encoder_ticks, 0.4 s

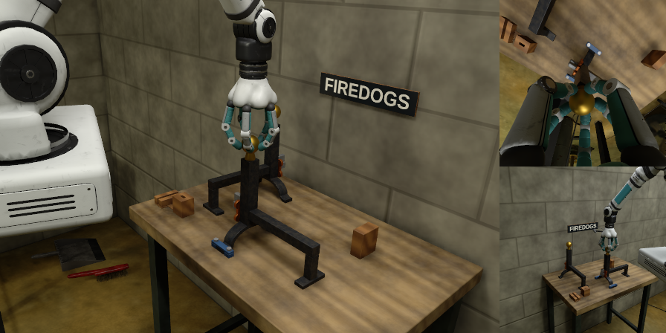R joints -28 26 112 0 42 119, 491 233 252, 0 0 -100, -1 -100 0, 35, tips 0 -27 145, 22 -12 146, 18 17 145, -11 23 144, -27 -4 145. Torso joints 791. Base. Camera 141 -630 582, 35 86 -38, 93 -36 3
1726,2339,3327,2047,2526,3398,35,0,-27,145,22,-12,146,18,17,145,-11,23,144,-27,-4,145,791,0,0,2048

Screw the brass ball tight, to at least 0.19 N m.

1726,2337,3326,2049,2531,3938,15,0,-14,138,2,8,131,-7,6,132,-10,1,134,1,-12,131,791,0,0,2048
